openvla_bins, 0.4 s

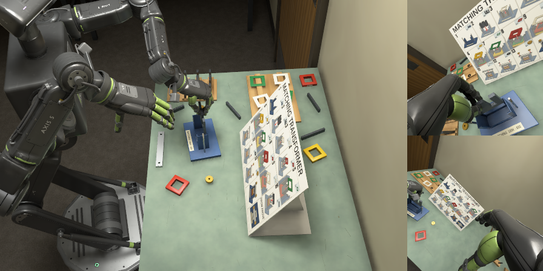R -139 -29 994, 6 64 77, 97 -21 10, 96, tips 15 -12 123, 21 106 124, 4 106 125, -13 107 122, -28 104 102. L -6 -84 1475, 9 64 76, -97 22 -7, 2, tips 15 -37 124, 24 -53 126, 6 -54 125, -10 -43 56, -22 -42 51. Base. Camera 1234, -6 -64 -77

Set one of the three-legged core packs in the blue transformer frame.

128 128 128 128 128 128 255 128 128 128 128 128 128 128 128 128 128 128 128 128 128 128 132 150 155 128 128 128 0 128 128 128 128 128 128 128 128 128 128 128 128 128 128 128 128 128 128
